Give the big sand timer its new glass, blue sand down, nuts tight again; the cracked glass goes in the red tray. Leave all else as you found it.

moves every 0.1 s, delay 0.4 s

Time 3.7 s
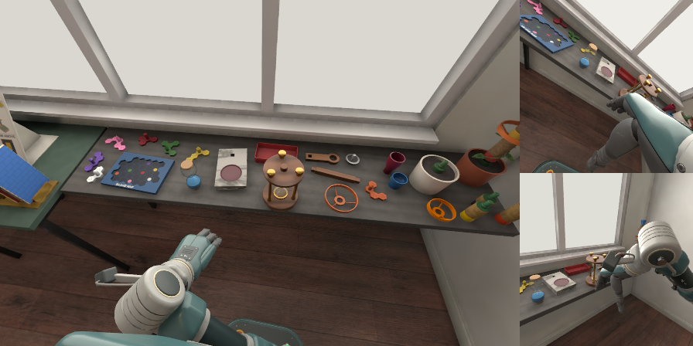C552 R463643287499600500519500598096t515488623i521606624m504606625r487607622l472604602e522638231

hold
B504503500
B515511500
B528521500
B537528500
B539529500
B533525500
B521516500
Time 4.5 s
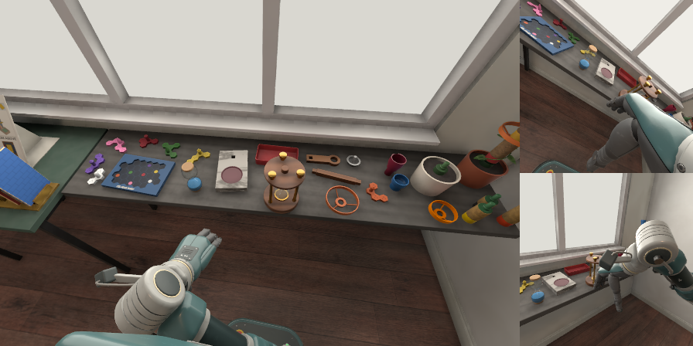C552 R463642288499600500519500598096t515488623i521606624m504606625r487607622l472604602e520638233

R502499495
hold
hold
hold
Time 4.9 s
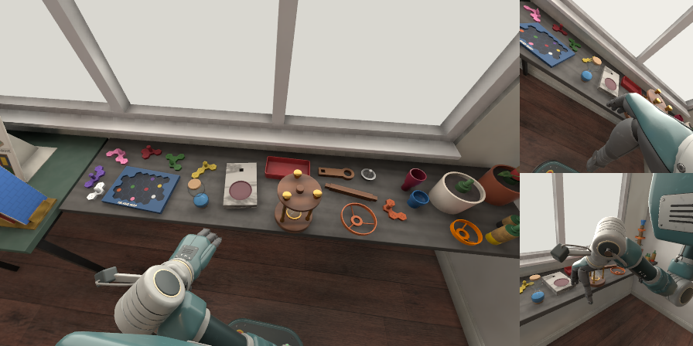C553 R464643286500600499519501598096t515488623i521606624m504606625r487607622l472604602e523637228

hold
hold
hold
hold
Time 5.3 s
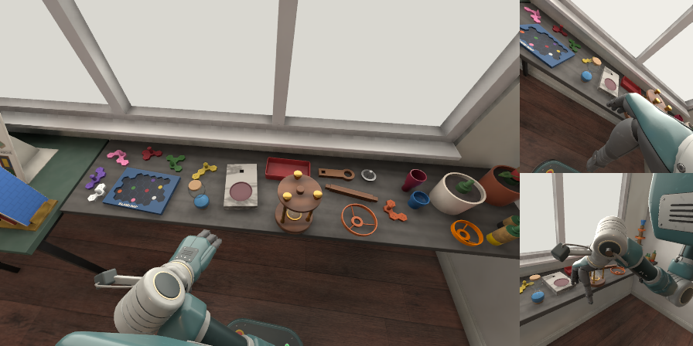C552 R463643287499600500519500598096t515488623i521606624m504606625r487607622l472604602e521638231

hold
R500501499
R500506500e500506500
R500514500e500514500
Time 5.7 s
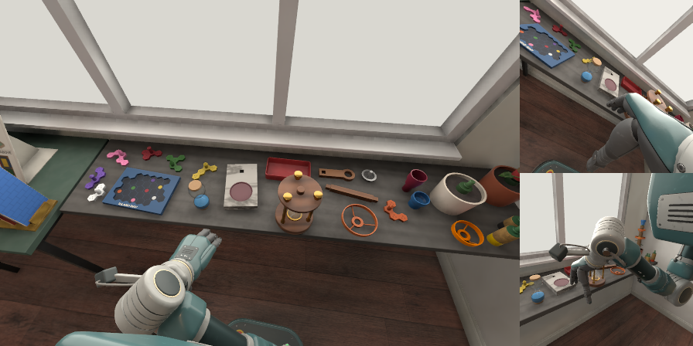C552 R463643287499600500519500598096t515488623i521606624m504606625r487607622l472604602e522638231

R500521500e501520500
R500525499e502522499
R500525499e502522499
R499522499e500521499
R499520500e499520500
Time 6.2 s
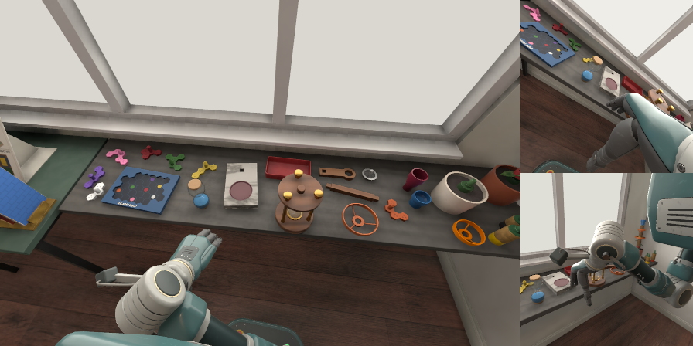C552 R463643287499600500519500598096t515488623i521606624m504606625r487607622l472604602e522639230

R500519500e499520500
R500515500e498520502
R500507500e497513502
hold
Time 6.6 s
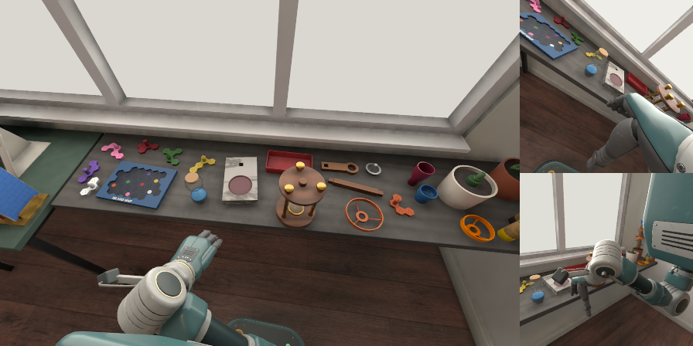C552 R463644287499600500519500598096t515488623i521606624m504606625r487607622l472604602e522639230

R500500499
R500501499
hold
hold
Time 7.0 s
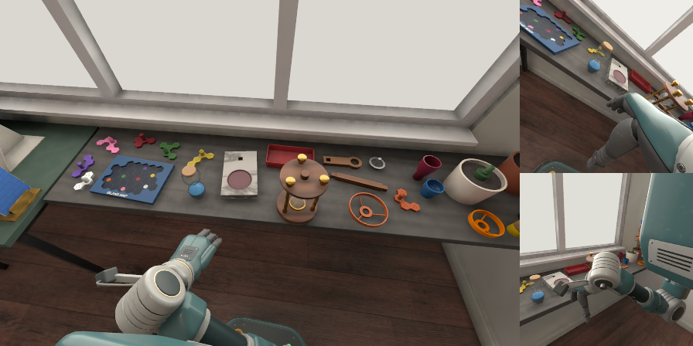C553 R463642287499600500519500598096t515488623i521606624m504606625r487607622l472604602e521637231

hold
Ri501500500m501500500r500484501l500495502
Ri502500500r500456492l502471507
Ri502500500m502500500r502438465l506443491
Rr503454448l507443463
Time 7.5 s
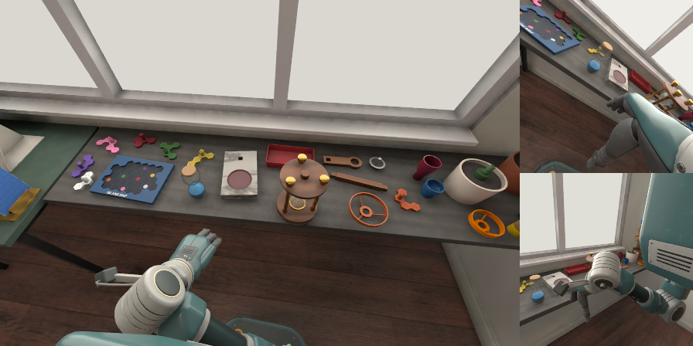C552 R463643287499600500519500598096t515488623i521606624m504606625r487607622l472604602e522638230

Rl504469455
Rl501493468
Rl500500490
R500500500t500501500i500495501m500498500r500500495l501500495
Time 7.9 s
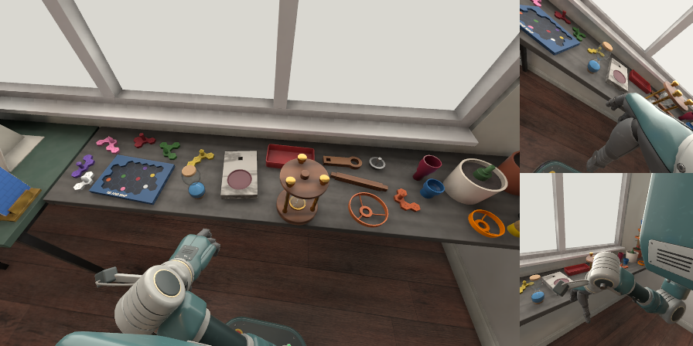C552 R463643287499600500519500598096t515488623i523606624m506606625r489542588l478546593e522638230

R500498506503500501500t500507501i500490501m500493500e506501510
R500496514508501502500t500511501i501486501m500488500e513501521
R501493522512502504500t500514501i501488500m500488500e520500531
R501489528516501505500t500512500i500489500m500488500e524498538
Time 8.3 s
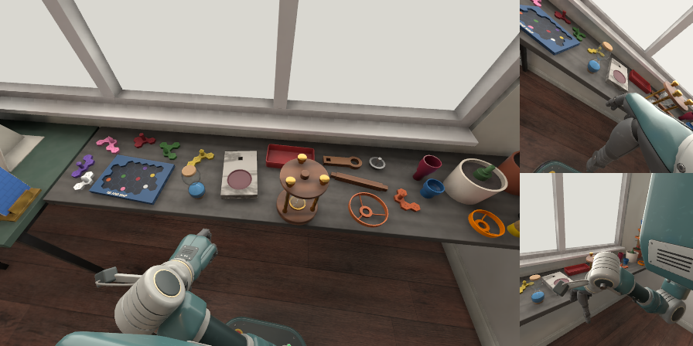C552 R463643287499600500519500598096t515488623i523604625m506606625r490540569l479538562e522638230

R501485531518500506500t500512500i500489500m500488500e526495542
R502483530518500507500t500513500i500488500m500488500e526492542
R502481528517499507500t500513500i500489500m500488500e523491533
R501479526517498507500t500511500i500495500m500488500e518495517
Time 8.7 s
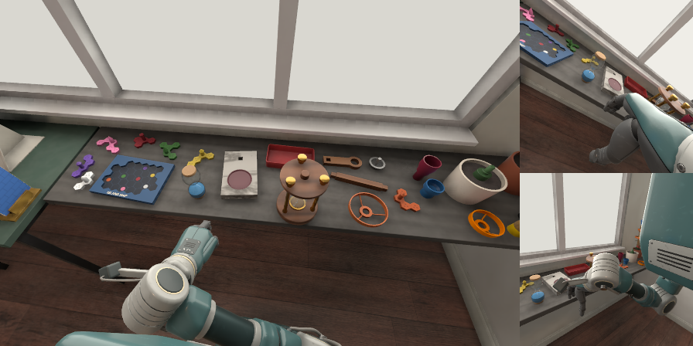C552 R463640295495599514521488597075t515501624i524589626m506593625r490540566l479539559e527638239

R501477524517497507500t500508500i500495500m500495500e515497508
R501475523517497507500t500502500m500496500
R501473522517496507500t500499500i500498500m500499500
R501472520517495506500t500507499i499495499m500494499r500501499l500500499
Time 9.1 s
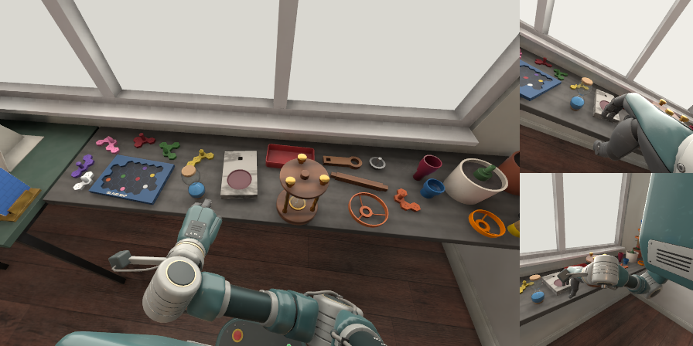C553 R464631310484589542522462590042t515518624i524574626m506576625r490540566l479539559e539634256

R501471517517493506500t500501500i500499500m500499500r500501500l500500501
R500470514517492506500t500501500i500501500l500500501
R500470512516491506500
R500469510515491506500t500499500i500501500
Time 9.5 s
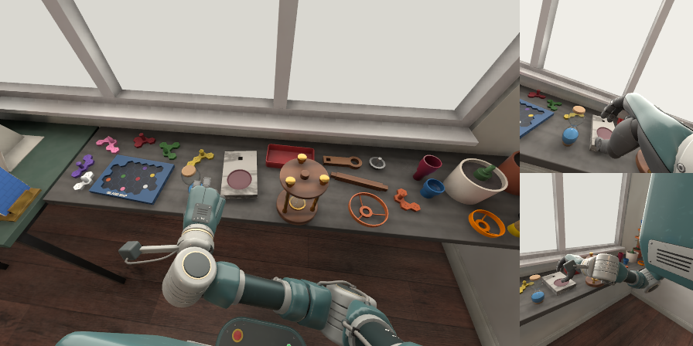C553 R464619321473574561522443579034t515522624i524571625m506571625r490540566l479539559e546632261

R500469508515490505500e524486516
R499470506514488504500
R499472504513487503500
R499473501513487503500
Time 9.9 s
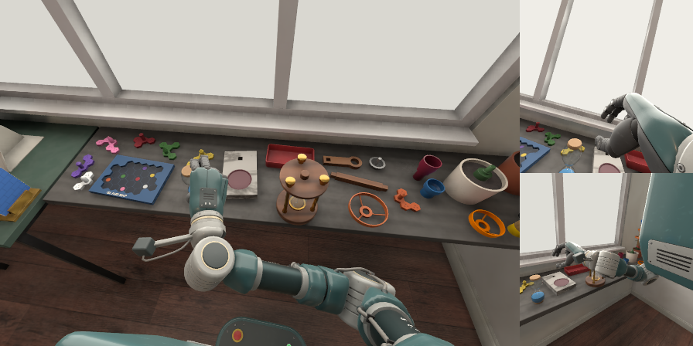C553 R464605327459555573518427566034t515523624i524571625m506571625r490541566l479539560e556628267

R499474499513486502500
R498476497512485501500
R498479496510484499500
R498482494509484498500
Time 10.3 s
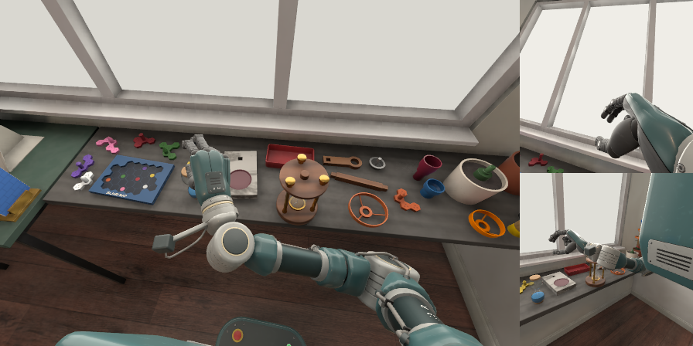C553 R463592329443537573511415552034t515522624i524571625m506571625r490541566l479539560e566621273

R498486493508484497500
R499489492507483496500
R500493493506483494500
R500497493506484492500e521476507
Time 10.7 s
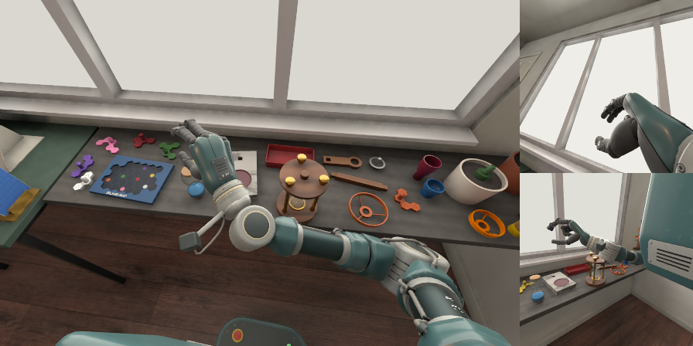C553 R462582328427527563500408539034t515522624i524571625m506571625r490541566l479539560e576613277

R501501493504485491500e519476506
R503504493503485490500
R504507494502486488500
R506510496500487486500
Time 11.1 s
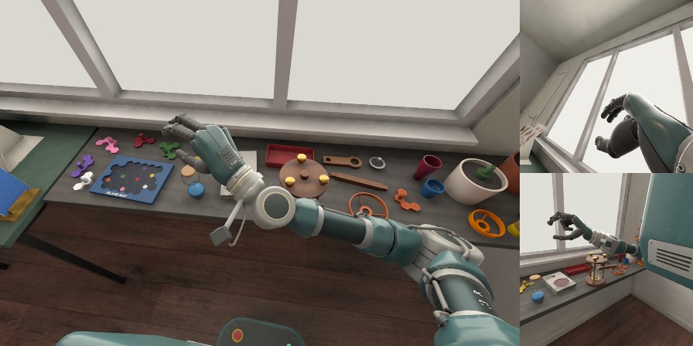C553 R462579324416529546483406528034t515522624i524571625m506571625r490541566l479539560e585604280

R508513498499488485500
R510514499499490485500
R512516500498492484500
R515517502497493482500
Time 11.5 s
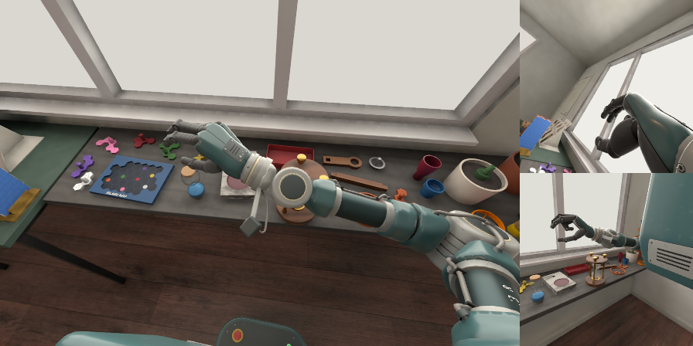C553 R463583321414541531464409520034t515522624i524571625m506571625r490541566l479539560e590597281

R518516504496495482500
R520516506496497482500
R523515507496499482500
R525513508495501481500e505448502
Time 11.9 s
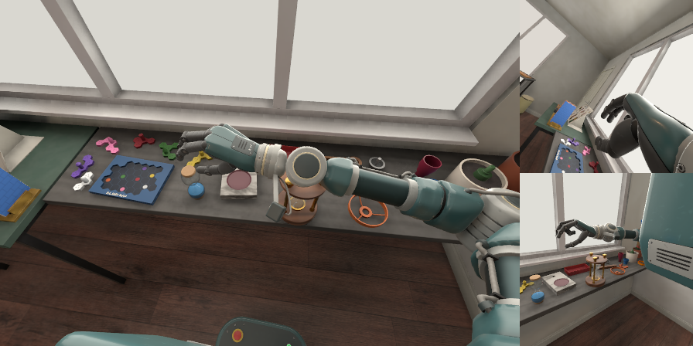C553 R469590321422561517441421516034t515522624i524571625m506571625r490541566l479539560e596584283

R527511509495502481500e504447499
R529509509495504482500e500452497
R531507509496506483500e499453494
R533505509496507483500
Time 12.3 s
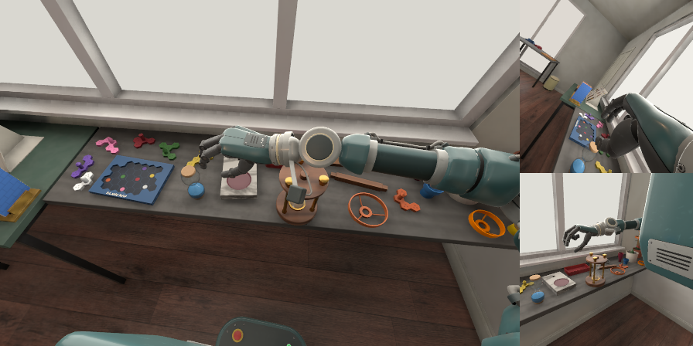C553 R481599324444582509420443519034t515522624i524571625m506571625r490541566l479539560e601558285

R534501509495508483500
R535499509495509484500
R536497508496510484500e496462486
R537495507497511485500e496466485
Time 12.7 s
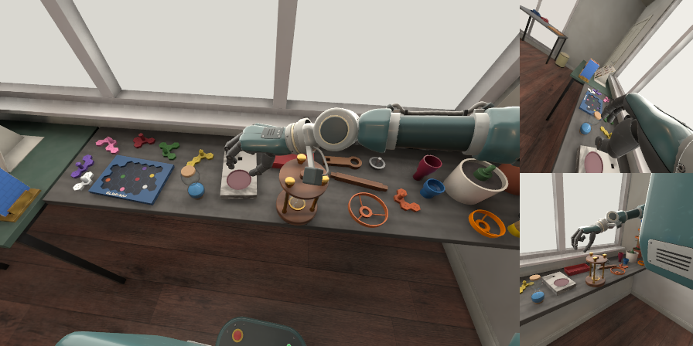C553 R497603328468594506410467529034t515522624i524571625m506571625r490541566l479539560e601537283

R532493505497510488500e500478486
R525494503498508491500e503490489
R514496502499504494500e503497494
R504498500
